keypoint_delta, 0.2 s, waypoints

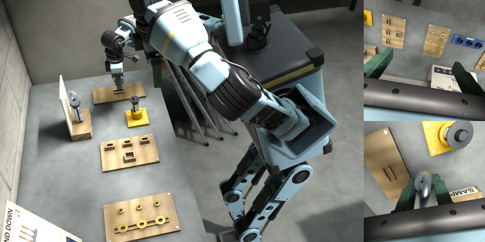R -293 964 1332, -2 100 1, 15 1 -99, 32. L -93 595 881, 0 100 1, 22 1 -98, 110. Base. Camera 1109, -2 66 75, 100 3 0

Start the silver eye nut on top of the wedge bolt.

R534487466498501465503500534 L500500500 B500500500
